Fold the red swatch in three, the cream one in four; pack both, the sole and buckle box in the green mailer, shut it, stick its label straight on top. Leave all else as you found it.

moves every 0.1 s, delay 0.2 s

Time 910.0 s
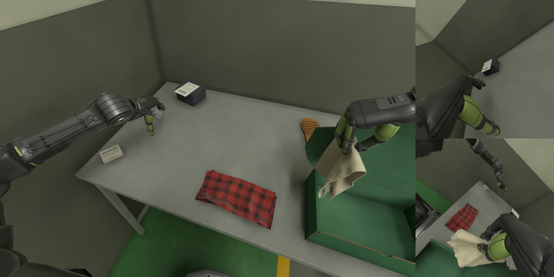C547 R584579312500600501406499534000t516534624i521549625m508547626r487547622l472549609e632546238 L453611374505597526481526405095t515508624i524398625m506398625r490460566l479461560e387578289 E512547

R521506484
R509502492
R502500498
R499499500
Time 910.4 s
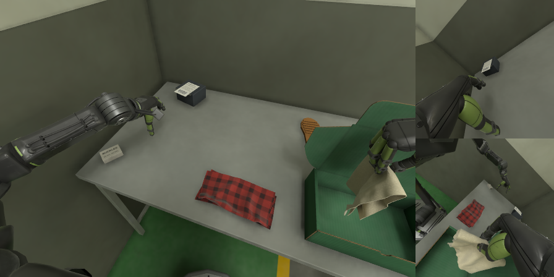C547 R594582304499600500406499533000t516534624i521549625m508547626r487547622l472549609e633549228 L453611374505597526481526405095t515508624i524398625m506398625r490460566l479461560e387578289 E512547

hold
hold
hold
hold
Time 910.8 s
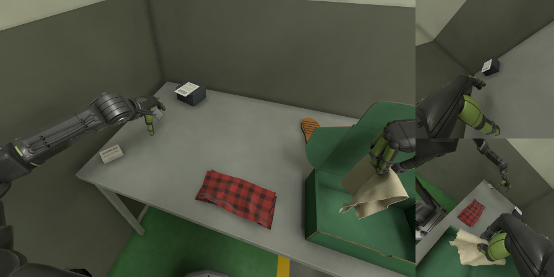C547 R594582304500600500406500533000t516534624i521549625m508547626r487547622l472549609e633549228 L453611374505597526481526405095t515508624i524398625m506398625r490460566l479461560e387578289 E512547

R499499499
hold
R499499499
hold
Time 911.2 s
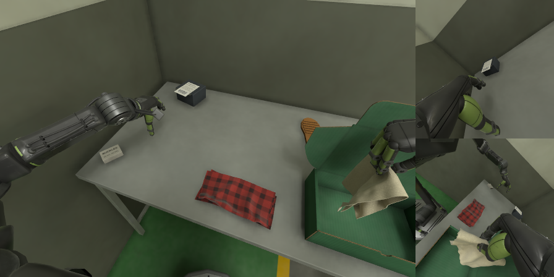C547 R594582304500600500406500533000t516534624i521549625m508547626r487547622l472549609e633549228 L453611374505597526481526405095t515508624i524398625m506398625r490460566l479461560e387578289 E512547

hold
hold
hold
hold
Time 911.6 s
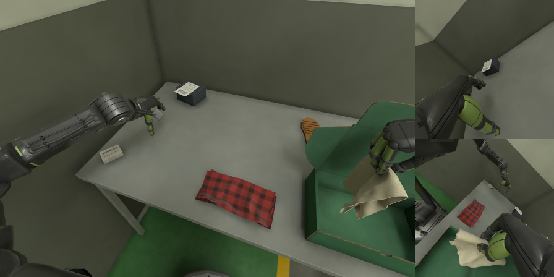C547 R594582304500600500406500533000t516534624i521549625m508547626r487547622l472549609e633549228 L453611374505597526481526405095t515508624i524398625m506398625r490460566l479461560e387578289 E512547

hold
hold
hold
hold
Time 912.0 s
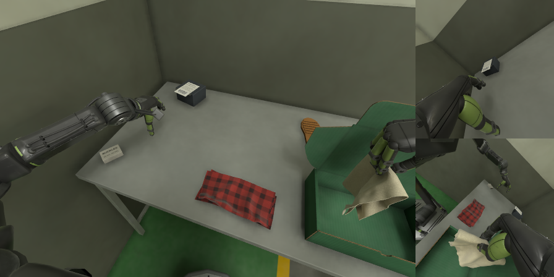C547 R594582304500600500406500533000t516534624i521549625m508547626r487547622l472549609e633549228 L453611374505597526481526405095t515508624i524398625m506398625r490460566l479461560e387578289 E512547

hold
hold
hold
hold
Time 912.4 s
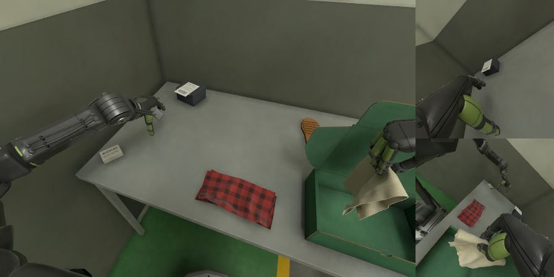C547 R594582304500600500406500533000t516534624i521549625m508547626r487547622l472549609e633549228 L453611374505597526481526405095t515508624i524398625m506398625r490460566l479461560e387578289 E512547

hold
E498500
E482503
E453509
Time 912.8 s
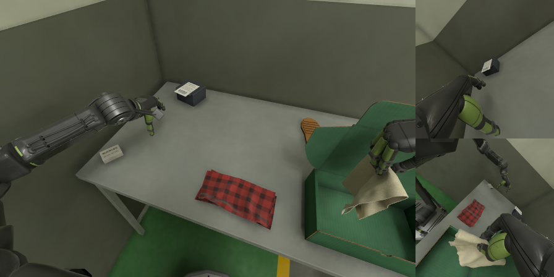C547 R593582305500600500405500533000t516534624i521549625m508547626r487547622l472549609e633549229 L452611374505597526482526405095t515508624i524398625m506398625r490460566l479461560e387578288 E512547

E419516
E392521
E379524
E383523
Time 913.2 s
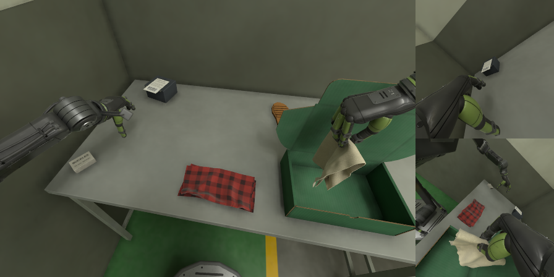C550 R568581329500600500400500505000t516534624i521549625m508547626r487547622l472549609e628547267 L413610355498597526509526404095t515508624i524398625m506398625r490460566l479461560e374577255 E495550

E403519
E437512
hold
hold
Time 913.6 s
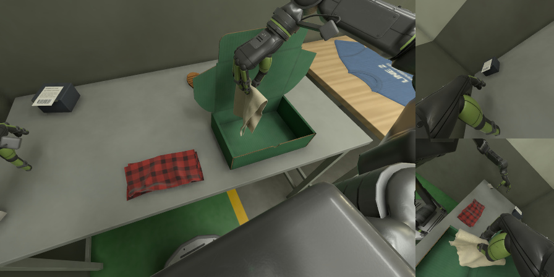C555 R516579350500600500409500460000t516534624i521549625m508547626r487547622l472549609e597545322 L366608304486597522551526418095t515508624i524398625m506398625r490460566l479461560e376575197 E469555

hold
hold
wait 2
R499505498
R498512498
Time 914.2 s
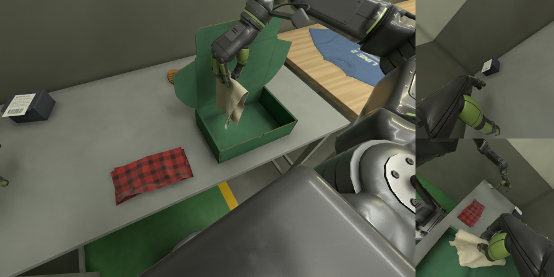C556 R513579350500600500410500457000t516534624i521549625m508547626r487547622l472549609e595545324 L364608301486597522553526419095t515508624i524398625m506398625r490460566l479461560e377575194 E467555

R498522499e499500500
R497529499
R496533498
R495535498
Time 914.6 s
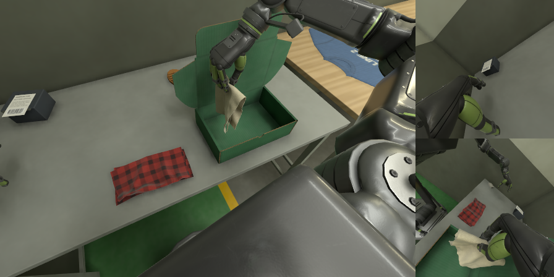C556 R512588350500600500410500457000t516534624i521549625m508547626r487547622l472549609e595546324 L364608301486597522553526419095t515508624i524398625m506398625r490460566l479461560e377575194 E467555

R497534499
R500532501500501501500
R509528504500501502500
R518525507499500503500
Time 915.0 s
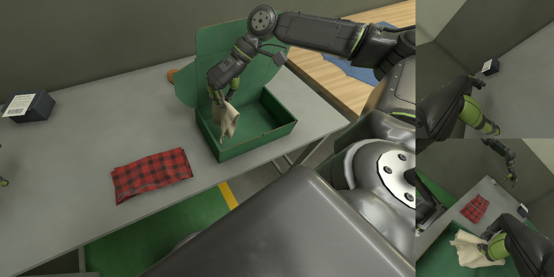C556 R510604351499600500409499458000t516534624i521549625m508547626r487547622l472549609e594550325 L364608301486597522553526419095t515508624i524398625m506398625r490460566l479461560e377575194 E467555

R523522509498500504500
R523521509498500504500
R523521510499500504500
R523522510499500504500
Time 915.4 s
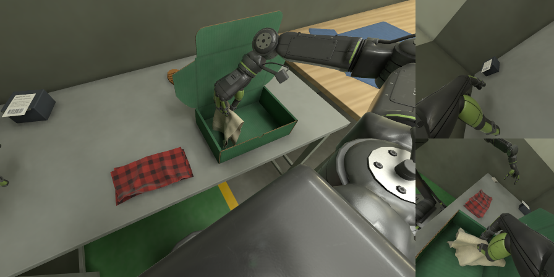C556 R519615354494600497409494458000t516534624i521549625m508547626r487547622l472549609e597552322 L364608301486597522553526419095t515508624i524398625m506398625r490460566l479461560e377575194 E467555

R522521509498500504500
R521519509498500504500
R520518509499500504500
R519517507499500503500
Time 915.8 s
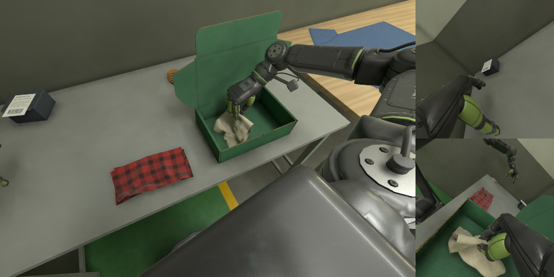C556 R529625359488599494410487458000t516534624i521549625m508547626r487547622l472549609e598555321 L364608301486597522553526419095t515508624i524398625m506398625r490460566l479461560e377575194 E467555

R519517507498500503500
R518517507498500504500
R518517507498500504500e493505505
R518516507499500503500e491505508
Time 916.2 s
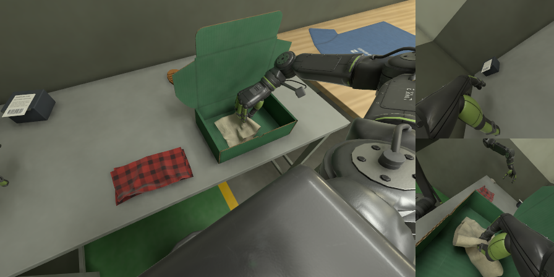C556 R536632362483598492411481459000t516534624i521548625m508547626r487547622l472549609e597558322 L364608301486597522553526419095t515508624i524398625m506398625r490460566l479461560e377575194 E467555

R513511506499500503500e493507505
R509507503e496506502
R504503500e498503501
R501502499e498501501
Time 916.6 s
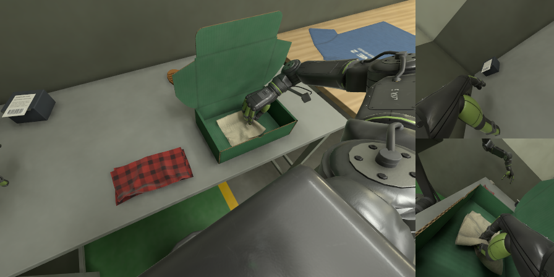C556 R542638365478597490412476459000t516534624i521548625m508547626r487547622l472549609e594560324 L364608301486597522553526419095t515508624i524398625m506398625r490460566l479461560e377575194 E467555

hold
hold
hold
hold
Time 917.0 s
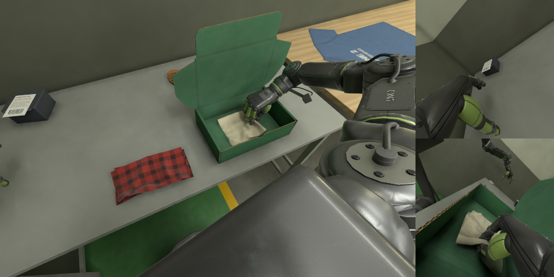C556 R543639366478597490412476459000t516534624i521548625m508547625r487547622l472549609e593560324 L364608301486597522553526419095t515508624i524398625m506398625r490460566l479461560e377575194 E467555

Rt501522492i499489495m497496497r500503500l500503501
Rt500508497i500503499m497507499r500509500l499511501
Rt499495500i500514501m498518500r499517500l500518501
Rt499492501i500515500m499515500r500514500
Rt499489502i500517500m499515501r501509499l501508499
Rt500494501m499508500r501505500l501504499
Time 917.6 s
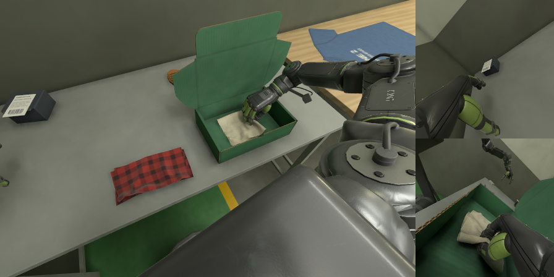C556 R543639366478597490412476459008t516534623i521557625m505558625r487559622l471563610e593560324 L364608301486597522553526419095t515508624i524398625m506398625r490460566l479461560e377575194 E467555

Rt500498500i500504500m500503500
Ri500499500
R500497499r500501500
hold
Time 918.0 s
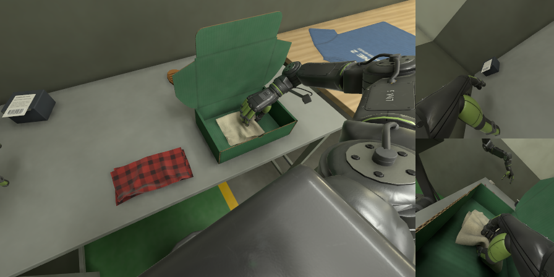C556 R543639366478597490412476459026t515526624i521568625m504567625r488567622l473569609e593560324 L364608301486597522553526419095t515508624i524398625m506398625r490460566l479461560e377575194 E467555

hold
R500498499
hold
R500497499
hold
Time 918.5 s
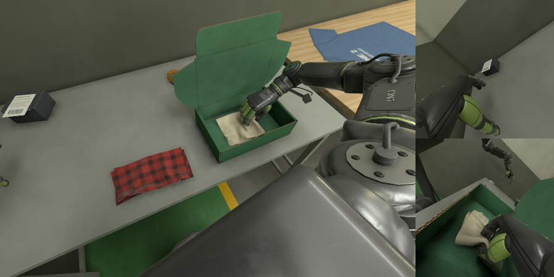C556 R543639366478597490412476459026t515526624i521567625m504567625r488567622l473569609e594560324 L364608301486597522553526419095t515508624i524398625m506398625r490460566l479461560e377575194 E467555

Rt500496500i500504500m500504500r500505500l500504500
R499493499t500495500i500505500m500505500l500505500
R498485498501500499500t500496500
R497474498502500497500
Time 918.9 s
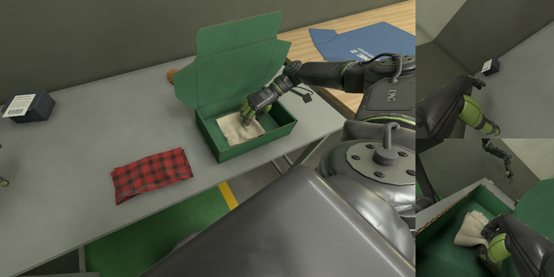C556 R543637366478597490412476459033t515523624i521571625m504571625r488571622l473573609e594560324 L364608301486597522553526419095t515508624i524398625m506398625r490460566l479461560e377575194 E467555

R496464497502500495500
R496460497502500494500
R496459497502500495500
R497467497502500496500
